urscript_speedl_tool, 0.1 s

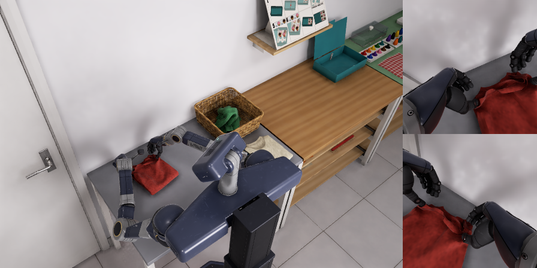R -257 1539 1305, -24 95 -17, -74 -6 67, 30, tips 15 24 124, 21 69 125, 4 70 125, -12 70 122, -28 72 109. L -379 1538 1220, 18 96 23, 63 7 -77, 30, tips 15 -24 125, 21 -69 125, 4 -69 125, -12 -70 122, -27 -72 109. Base. Camera 2389, 0 73 69, 100 0 0

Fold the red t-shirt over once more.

speedl(in_tool([0.018, -0.014, -0.005, -0.09, -0.05, -0.12]), a=5) # right
rq_move(175) # right
set_thumb([0.000, 0.000, 0.000]) # right
set_index([0.000, 0.000, 0.000]) # right
set_middle([0.000, 0.000, 0.000]) # right
set_ring([0.000, 0.000, 0.000]) # right
set_little([0.000, 0.000, 0.000]) # right
speedl(in_tool([0.010, 0.028, -0.006, 0.04, -0.03, 0.10]), a=5) # left
rq_move(176) # left
set_thumb([0.000, 0.000, 0.000]) # left
set_index([0.000, 0.000, 0.000]) # left
set_middle([0.000, 0.000, 0.000]) # left
set_ring([0.000, 0.000, 0.000]) # left
set_little([0.000, 0.000, 0.000]) # left
set_base([0.000, 0.000, 0.00])
